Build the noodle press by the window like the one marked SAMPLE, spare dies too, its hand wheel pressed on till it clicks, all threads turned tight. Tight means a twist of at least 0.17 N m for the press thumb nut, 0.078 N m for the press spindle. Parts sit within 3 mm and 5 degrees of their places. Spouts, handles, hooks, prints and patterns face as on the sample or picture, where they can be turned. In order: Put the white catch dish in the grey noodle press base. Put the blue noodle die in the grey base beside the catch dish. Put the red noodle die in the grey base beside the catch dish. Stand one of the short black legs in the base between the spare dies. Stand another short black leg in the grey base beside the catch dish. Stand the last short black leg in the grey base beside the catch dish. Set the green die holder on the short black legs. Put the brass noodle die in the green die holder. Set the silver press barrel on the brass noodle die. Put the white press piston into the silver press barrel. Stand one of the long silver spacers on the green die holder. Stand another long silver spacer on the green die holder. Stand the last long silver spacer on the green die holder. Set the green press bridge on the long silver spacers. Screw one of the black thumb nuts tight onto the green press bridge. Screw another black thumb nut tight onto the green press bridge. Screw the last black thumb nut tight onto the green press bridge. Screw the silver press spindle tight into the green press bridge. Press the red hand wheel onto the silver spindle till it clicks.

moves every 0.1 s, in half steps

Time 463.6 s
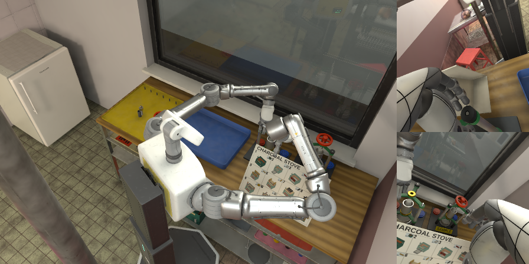C548 R595789490500600500581500558104t509490633i525612635m506613635r489613631e607766400 L588843571500600501516499599034t514475634i526424635m507425635r489455568e511786579

Lt500499501r500501503
hold
hold
L494498499r500500501
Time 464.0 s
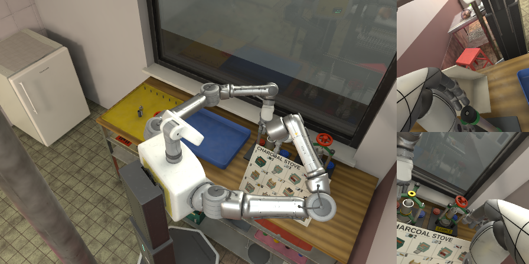C548 R595789490500600500581500558104t509490633i525612635m506613635r489613631e607766400 L588843571500600501516499599033t515474634i525425636m507425635r489456571e511786579

hold
hold
L496498500500482500500t500499500m500501500
L496500500500458500500
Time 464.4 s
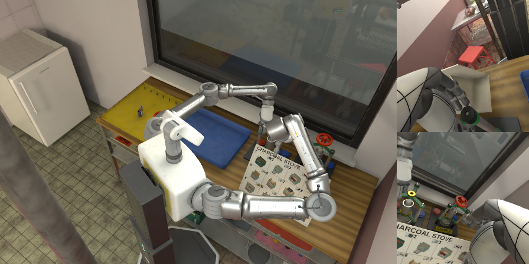C548 R595789490500600500581500558104t509490633i525612635m506613635r489613631e607766400 L588843571500600501507499600032t515473635i525425636m507425635r489456571e510787581

L496500500500432498500
L494498501500414498500e413498561
L494498501498406498500
L494498499498404496500e414478549
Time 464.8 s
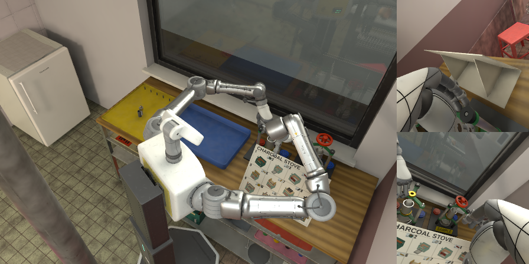C548 R595789490500600500581500558104t509490633i525612635m506613635r489613631e607766400 L588844571499600502448498586031t515473635i525425636m507426635r489456571e493786593

L496498498498404496500
L496498498498406498500
L496498498498408498500
L496500496498412496500t500498500i500502500m500501500e470516513
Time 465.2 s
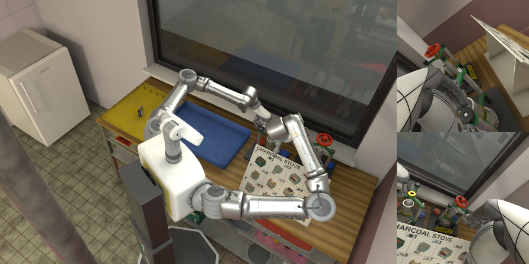C548 R595789490500600500581500558104t509490633i525612635m506613635r489613631e607766400 L587844572499600501406498534031t515473635i525425636m507426635r489456571e480778599

L497498494500424496500t501495500i500506500m500504500
L496500496500440496500t501494500i500507500m500505500
L498500498500462496500t500499500i500507500m500505500
L500498496500484498500i500506500m500505500
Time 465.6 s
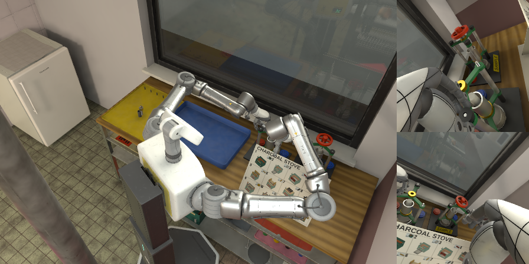C548 R595789491500600500581500558104t509490633i525612635m506613635r489613631e607766400 L587844571501600500400501497023t515471635i526432636m507431635r489456571e478784600

Li500502499m500505500
Lt502486497i499506498m500504498r500500499
Lt503470490i498512495m500509495r500500497
Lt505458482i497518493m499515492
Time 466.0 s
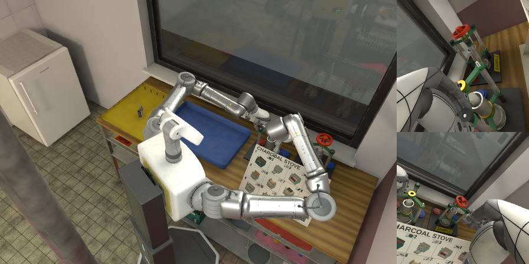C548 R595789491500600500581500558104t509490633i525612635m506613635r489613631e607766400 L587844571500600500400500497020t515470634i526434635m507433635r489456569e478784600

L498498498500516500500t505459482i497519493m499516492r500500497
L500498498500538500500t505460482i496520492r500500497
L500498498500550500500t505461483r500500497
L500498498500554500500t504463484i497519493r500500497
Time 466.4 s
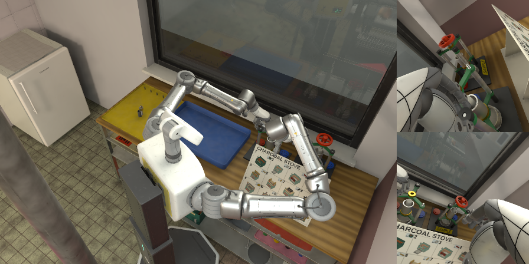C548 R595789490500600500581500558104t509490633i525612635m506613635r489613631e607766400 L587844571500600500403500523018t515468634i525434636m506434634r489456566e478782600

L500498498500554500500t504465485i498518493m500514493r500499497
L500498498500556500500t504466486m500513494r500499497
L500498498502556500500t503468488i496515495m499512495r500499497
L500498496500556500500t503469488
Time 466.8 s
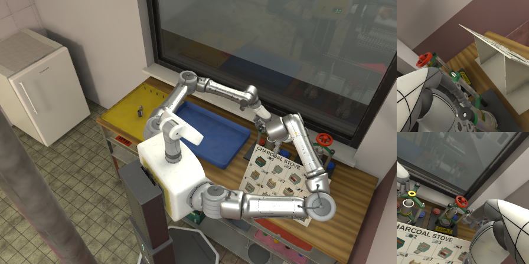C548 R595789490500600500581500558104t509490633i525612635m506613635r489613631e607766400 L587844571500600501419500559018t515468634i526434636m506434634r489455562e481781599

L500498498500554500500t503470489m499511495r500499498
L502498498500556500500t503471489
L502498496500556500500t503472490m500510496r500499499
L502498496500556500500t502472490i498515494
